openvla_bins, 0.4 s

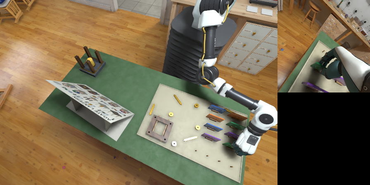R 508 281 693, 4 47 88, -43 80 -41, 7, tips 15 35 124, 24 58 126, 6 57 125, -10 40 66, -21 39 59. Base. Camera 823, -4 -47 -88

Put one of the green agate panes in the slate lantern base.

128 128 128 128 128 128 0 128 131 128 128 123 128 128 124 128 128 128 128 128 128 128 128 128 128
